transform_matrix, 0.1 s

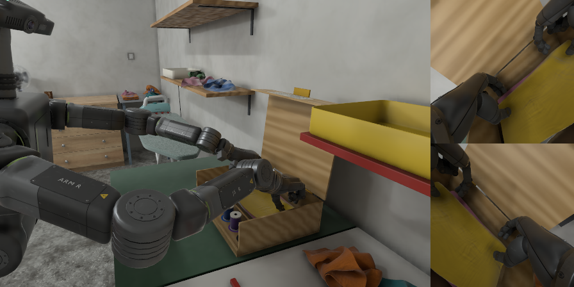R 733 -226 66, 32 6 -95, 90 28 32, 35, tips 15 22 125, 23 71 126, 6 72 125, -10 41 63, -21 39 58. L 727 -41 66, 33 -7 -94, -92 21 -33, 35, tips 15 -22 124, 24 -72 126, 6 -72 125, -10 -41 63, -21 -39 58. Base. Camera 280 -794 492, 35 88 -32, 93 -37 -1
right matrix: -0.286 0.904 0.316 0.733 0.958 0.281 0.063 -0.226 -0.031 0.321 -0.946 0.066; gripper: 0.035; thumb: 0.015 0.022 0.125; index: 0.023 0.071 0.126; middle: 0.006 0.072 0.125; ring: -0.010 0.041 0.063; little: -0.021 0.039 0.058
left matrix: -0.220 -0.919 0.326 0.727 -0.975 0.211 -0.066 -0.041 -0.008 -0.333 -0.943 0.066; gripper: 0.035; thumb: 0.015 -0.022 0.124; index: 0.024 -0.072 0.126; middle: 0.006 -0.072 0.125; ring: -0.010 -0.041 0.063; little: -0.021 -0.039 0.058
base: 0.000 0.000 0.000

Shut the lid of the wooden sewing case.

right matrix: -0.286 0.904 0.317 0.733 0.958 0.281 0.064 -0.226 -0.031 0.321 -0.946 0.066; thumb: 0.015 0.022 0.124; index: 0.023 0.073 0.125; middle: 0.006 0.072 0.126; ring: -0.010 0.040 0.066; little: -0.021 0.039 0.060
left matrix: -0.221 -0.919 0.326 0.727 -0.975 0.211 -0.066 -0.041 -0.008 -0.332 -0.943 0.066; gripper: 0.034; thumb: 0.015 -0.022 0.125; index: 0.023 -0.072 0.126; middle: 0.006 -0.072 0.126; ring: -0.010 -0.041 0.065; little: -0.021 -0.039 0.060
